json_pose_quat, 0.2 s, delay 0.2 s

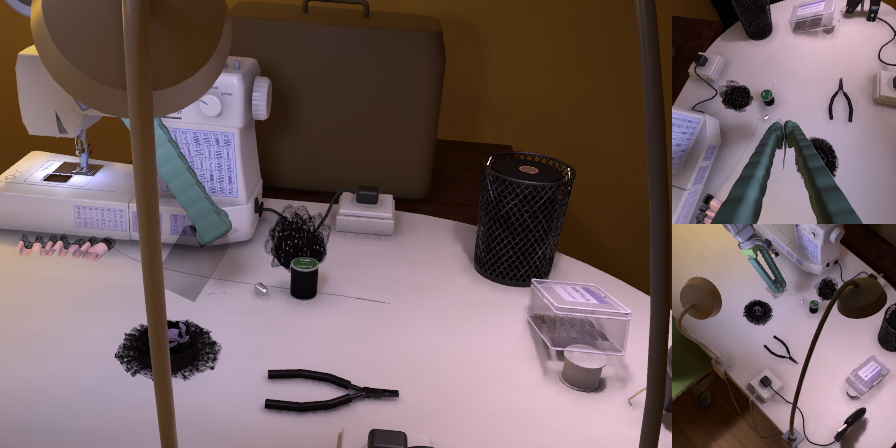R 565 -328 136, 18 -46 -87, -93 -36 0, 1. Camera -264 -515 524, 91 4 -41, 7 -100 6
{"arm": {"position": [0.565, -0.328, 0.136], "rotation": [0.144, 0.797, -0.547, 0.209], "gripper": 0.001}}

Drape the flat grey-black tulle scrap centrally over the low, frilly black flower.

{"arm": {"position": [0.529, -0.294, 0.092], "rotation": [0.137, 0.794, -0.559, 0.196], "gripper": 0.000}}
